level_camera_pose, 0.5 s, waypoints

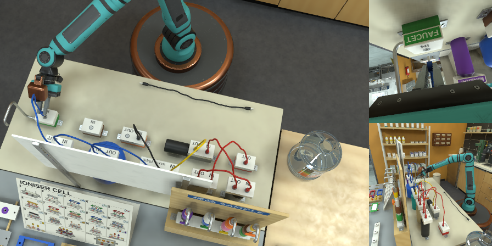R -498 1608 601, -19 51 -84, 98 0 -22, 13. Base. Camera 2494, 5 94 33, 100 -5 0
R376902400481551416598500478013 B500500500

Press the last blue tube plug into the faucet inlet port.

R376909400481550416598501478000
